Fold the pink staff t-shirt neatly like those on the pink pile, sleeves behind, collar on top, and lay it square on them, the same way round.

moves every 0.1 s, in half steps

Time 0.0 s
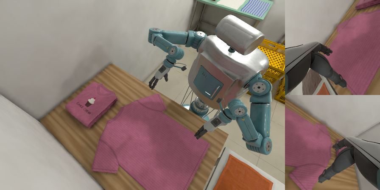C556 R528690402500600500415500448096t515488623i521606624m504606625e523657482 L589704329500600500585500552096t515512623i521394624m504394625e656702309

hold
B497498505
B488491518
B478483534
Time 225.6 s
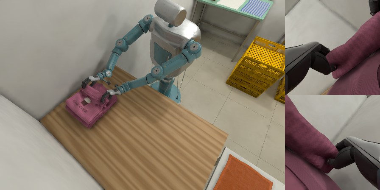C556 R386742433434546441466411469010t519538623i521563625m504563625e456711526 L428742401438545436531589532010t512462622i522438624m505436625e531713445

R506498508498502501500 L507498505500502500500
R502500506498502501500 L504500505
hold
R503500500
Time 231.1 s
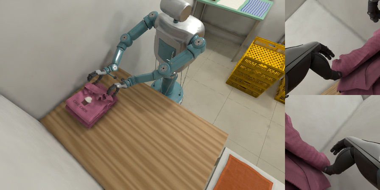C556 R397740448433545441466411470057t515511625i521583626m504582625e465711543 L439740415437545437531589532056t515489624i521418625m504417625e545713452

R500496500 L500496500
R500484500e510500503 L500484500e505494509
R500466500e521492501 L500466500e504480525
R501452502498500501500e527478499 L501452502498500501500e503464530
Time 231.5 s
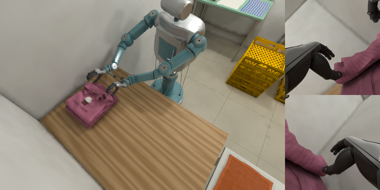C556 R397734448433545441467411470057t515511625i521583626m504582625e467710544 L439735415437545436531589532056t515489624i521418625m504417625e545711454

R502444503e523470500 L502446503e504458522
R500452500e520464497 L500452500e501454524
R500460500e520460490 L502454499e498452524
R500462500e520456487 L502448503e501450517
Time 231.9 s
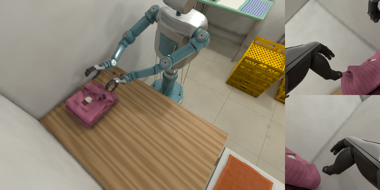C556 R397724448433544441467410471057t515511625i521583626m504582625e471703543 L439724415437544436531590531056t515489624i521418625m504417625e545702459

R500462500e522452483 L504442502498500501500e503448510
R500472500502500499500e528450471 L502450503497500502500e492442529
Re527460466 L501472502e480446549
hold
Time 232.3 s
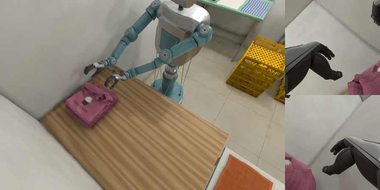C556 R397719448433545441467411470057t515511625i521583626m504582625e476693537 L440715416436542436530591530056t515489624i521418625m504417625e544690465

hold
hold
hold
hold
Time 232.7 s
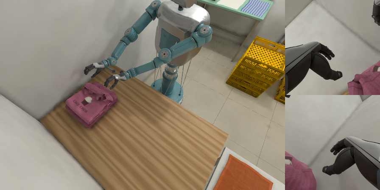C556 R397720448433545441466411470057t515511625i521583626m504582625e477693536 L440715416436542436530591530056t515489624i521418625m504417625e543689466

R500498500503500498500 L497500500503500498500
R500498497505500493500t500499500m500501500 L497502500508500494500t500501500i500499500
R500496497510500490500 L499502498513500490500
R503496495513500487500i500501500m500502500 L499502498515502486500m500499500
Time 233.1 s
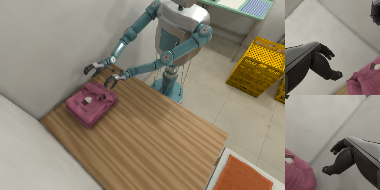C556 R397719447435552444462414465057t515511625i521583626m504583625e475693540 L440716415439550439535587536057t515489624i521417625m504417625e546691461

R505494496515500483500 L496502501516502482500t500501500i500499500e513496462
R505492496517500479500t500498500i500502500 L496504501518502481500t500502500i500498500m500498500
R505492496518498481500m500501500 L496504501520502480500e503480475
R508494494518498481500i500502500m500501500 L496504501520502480500t500502500
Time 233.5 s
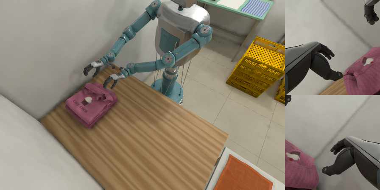C556 R399719447444566450451425456060t515509625i521584626m504584625e472693544 L439717416446566447547575546060t515491624i521415625m504415625e548689454

R505496496518498481500m500501500 L496504501520502480500e492470486
R505498496520498480500t500498500m500502500 L494504502522502480500t500502500i500499500m500498500
R504498499520500480500i500501500 L495502504521500478500t500501500e486464495
R508500501521500478500i500502500m500502500 L498504507521500478500t500502500i500498500
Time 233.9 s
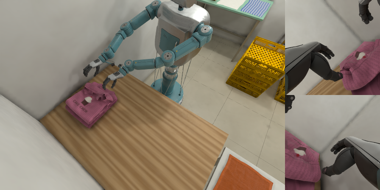C556 R400718446455580460441440446064t515508625i521586626m504586625e468685544 L438719417457580458558560556063t515492624i521415625m504414625e546683452

R511500504520498477500 L500502510521500478500t500501500e485466504
R511500507520498477500t500498500 L503502513522500480500t500502500i500498500m500499500e485466507
R513502510520498477500m500501500 L505502516520500480500e486470508
R517502512520498477500t500498500i500501500m500502500 L506504521520500480500t500502500m500498501
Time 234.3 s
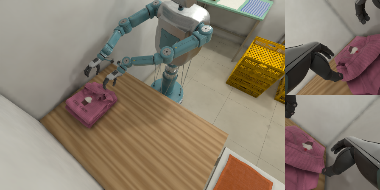C556 R404719448469591472434459438066t515506625i521587626m504587625e465676542 L440720421470591471566542563066t515494624i521412626m504413625e543676454

R518504516521498478500 L507504522521500478500i500499500
R518504516520498480500t500499500i500502500 L508502524521500478500
R518504516518498481500 L508500524518500481500i500499500
R518504514515500483500t500499500m500501500 L510502523516500485500t500501500i500499500m500499500
